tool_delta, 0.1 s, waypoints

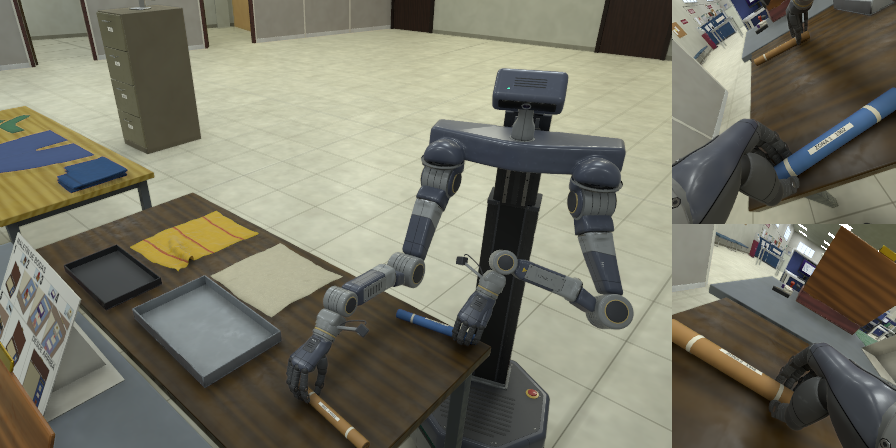R -76 966 912, -5 95 -29, -69 -24 -68, 22, tips 16 25 124, 21 61 126, 4 62 125, -13 61 122, -28 58 109. L 336 972 1130, -14 99 10, 60 0 80, 22, tips 16 -25 125, 21 -62 126, 4 -61 125, -12 -59 122, -28 -57 109. Base. Camera 990, -1 48 88, 100 1 0

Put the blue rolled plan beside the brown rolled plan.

R503504486499499500486t501522494i499487496m500494498r501496498l500500500 L502499489500500500485t500478494i499513496m500503498r500504498l500501500 B500500500
